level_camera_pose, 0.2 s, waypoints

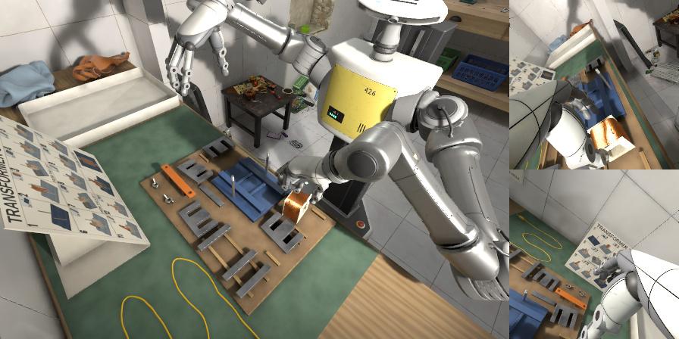R -104 277 527, 0 100 0, -75 0 -66, 104, tips 9 -10 133, 25 112 135, 7 113 135, -11 113 131. L 128 492 380, 0 100 0, 81 0 -59, 61, tips 12 -12 134, 26 -90 135, 6 -89 135, -11 -43 71. Base. Camera 602, 2 74 68, 100 -3 0
R474569382500600500425500434104t500500500i500500500m500500500r500500500 L532623345500600500581500441061t500500500i500500500m500500500r500500500 B500500500

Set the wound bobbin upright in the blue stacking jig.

L532627345500600500581500441062t500501500r500499500
